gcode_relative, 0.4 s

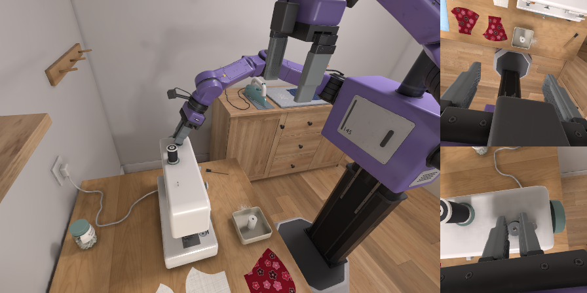R 711 -215 303, 50 3 -87, 5 -100 0, 19. L 548 74 597, 0 0 -100, 0 -100 0, 94. Camera 774 369 711, -28 -75 -60, -95 30 7

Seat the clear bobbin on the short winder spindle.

T1 G91 G1 X-0.3 Y0.0 Z-4.0 A0.0 B0.0 C0.0 S9.3
